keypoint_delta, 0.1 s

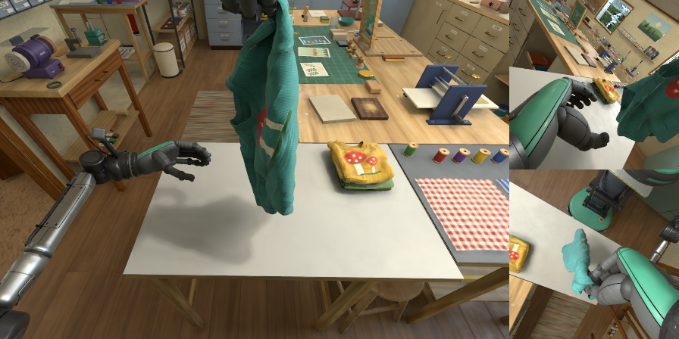R 13 66 340, 12 70 70, -12 71 -69, 0, tips 15 40 125, 21 53 126, 4 49 127, -13 47 122, -28 48 109. L -136 403 393, 92 19 -36, -36 0 -93, 59, tips 15 -10 124, 21 -84 126, 4 -84 125, -13 -85 121, -28 -87 109. Base. Head 0 46. Camera 1454, 0 73 69, 100 0 0

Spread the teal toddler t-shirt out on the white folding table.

R500500500t506543474i498475487m501485491r500500500l500501500 L523513518490492488498492475t500500500i500500500m500500500r500500500l500501500 B500500500
